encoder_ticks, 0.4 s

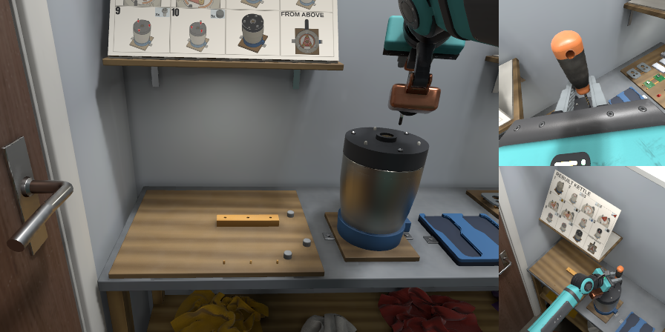R joints -17 -33 118 -32 39 -143, 505 61 370, 88 -7 -47, -8 -100 0, 26. Base. Camera -226 185 451, 89 22 -41, 25 -97 3
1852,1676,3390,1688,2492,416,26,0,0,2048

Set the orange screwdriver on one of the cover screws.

1918,1665,3429,1746,2377,331,16,0,0,2048
